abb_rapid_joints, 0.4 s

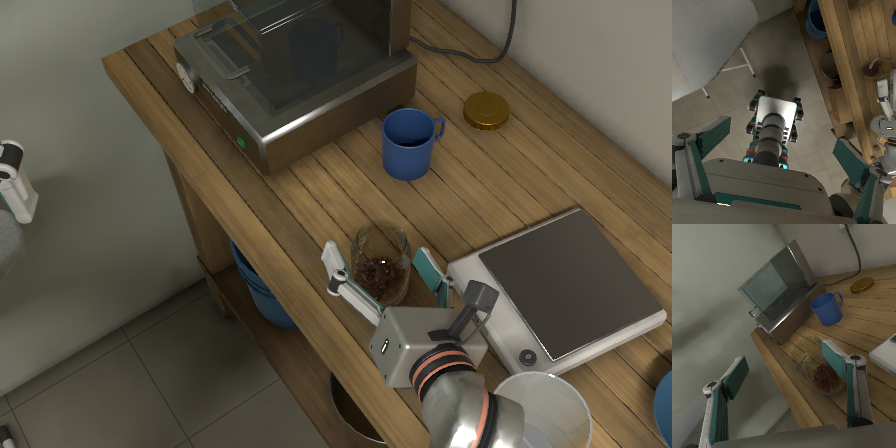R joints -27 28 29 142 -138 55 -2, 473 -374 169, 91 31 -28, 17 -90 -41, 110. L joints 136 9 -87 91 -86 120 -134, 343 -16 454, 0 0 -100, 0 -100 0, 144. Torso joints 374. Camera 4 -347 926, 56 2 -83, 0 -100 -3
T_ROB_R: MoveAbsJ [-27.0,28.3,28.6,142.1,-137.6,55.4,-2.5], vmax, fine, tool0;
T_ROB_R: g_MoveTo 109.9;
T_ROB_L: MoveAbsJ [135.6,8.7,-86.6,91.4,-85.7,120.5,-133.8], vmax, fine, tool0;
T_ROB_L: g_MoveTo 144.0;
Set_torso [373.6];

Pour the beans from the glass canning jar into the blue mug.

T_ROB_R: MoveAbsJ [-29.2,22.2,23.8,141.0,-144.9,46.6,-7.8], vmax, fine, tool0;
